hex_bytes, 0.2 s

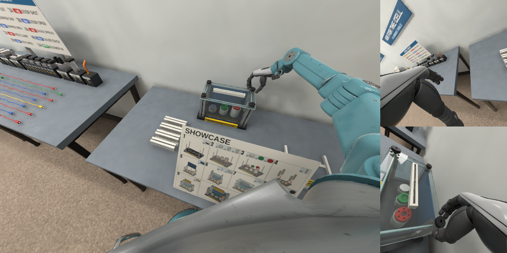R 354 425 603, 0 100 0, -51 0 86, 36, tips 15 21 124, 24 72 125, 7 72 126. L -479 178 142, 0 100 0, 34 0 -94, 96, tips 15 12 123, 21 -106 124, 4 -106 125. Base. Head -20 52. Camera 1390, 0 79 62, 100 0 0

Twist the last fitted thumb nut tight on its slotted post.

7FD8097FF7F280580A9F0800800800800800800800800800800800800800800800000800800800800800800800800800800800800800800
